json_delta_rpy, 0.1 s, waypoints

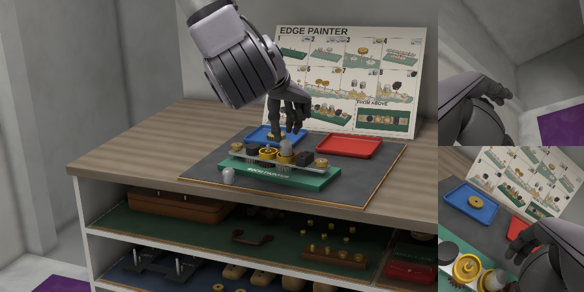R 335 -444 117, 0 0 -100, 87 -49 0, 45, tips 15 17 124, 23 77 125, 5 77 125, -11 40 66, -27 37 59. L 592 425 230, 0 0 -100, -100 0 0, 96, tips 15 12 123, 26 -105 124, 5 -106 125, -16 -106 122, -40 -102 103. Base. Camera -985 -478 599, 92 13 -36, 11 -99 -7

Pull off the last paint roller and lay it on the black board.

{"right": {"position": {"x": -0.5, "y": 0.9, "z": -4.0}, "rotation": {"roll": 0.0, "pitch": -0.1, "yaw": 0.5}, "grip": 0.45, "thumb": {"thumb_x": 0.0, "thumb_y": 2.0, "thumb_z": 0.0}, "index": {"index_x": 0.0, "index_y": -1.0, "index_z": 0.0}, "middle": {"middle_x": 0.0, "middle_y": -0.2, "middle_z": 0.0}, "ring": {"ring_x": 0.0, "ring_y": 0.0, "ring_z": 0.1}, "little": {"little_x": -0.2, "little_y": 0.7, "little_z": -0.4}}, "left": {"position": {"x": 0.0, "y": -0.1, "z": -0.3}}, "base": {"forward": 0.0, "left": 0.1, "turn_left": 0.0}}
